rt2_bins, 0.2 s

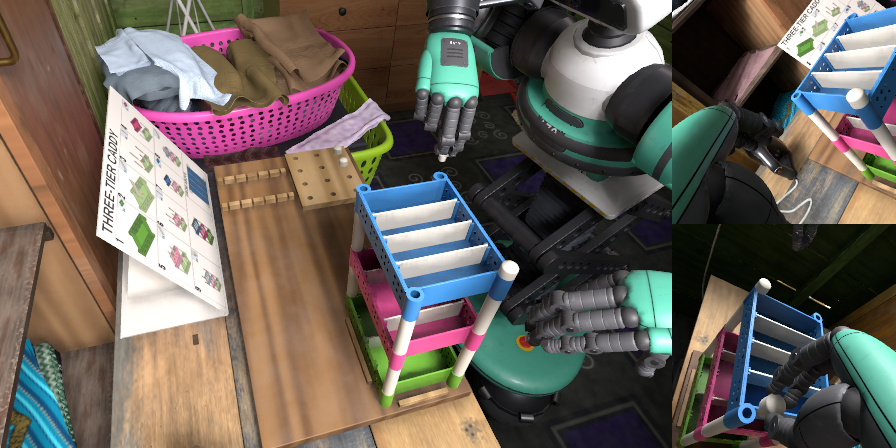R 473 55 380, 2 2 -100, 50 87 3, 11, tips 14 34 124, 24 61 126, 5 58 124, -10 43 56, -22 42 51. L 519 365 360, 17 -18 -97, -67 70 -25, 96, tips 15 12 123, 21 -106 124, 4 -106 125, -12 -107 122, -28 -104 102. Base. Camera 863 449 752, -34 -61 -72, -89 45 4

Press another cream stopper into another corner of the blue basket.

0 128 130 125 128 128 128 255 128 128 128 128 128 128 128 128 128 128 128 128 128 128 128 128 128 128 128 128 128 0 128 128 128 128 128 128 128 128 128 128 128 128 128 128 128 128 128 128
